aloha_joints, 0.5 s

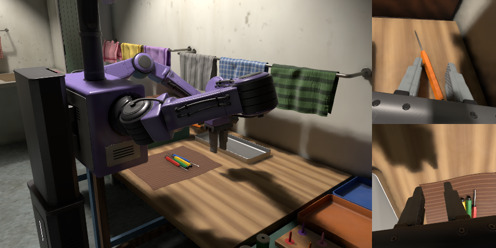R joints 119 53 63 124 -50 -93 4, 410 -175 92, 0 0 -100, -100 1 0, 34. L joints 108 2 28 64 -65 -88 -21, 662 262 27, 30 74 -61, 94 -32 9, 40. Torso joints 664. Base. Camera -330 -939 536, 58 75 -32, 79 -62 -1
[1.879, 0.027, 0.490, 1.121, -1.128, -1.536, -0.372, 0.43, 2.085, 0.924, 1.095, 2.165, -0.864, -1.627, 0.068, 0.37, 0.664, 0.000, 0.000, 0.000]

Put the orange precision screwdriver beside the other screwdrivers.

[1.848, 0.038, 0.498, 1.077, -1.107, -1.518, -0.394, 0.43, 2.083, 0.920, 1.096, 2.159, -0.863, -1.627, 0.066, 0.37, 0.664, 0.000, 0.000, 0.000]
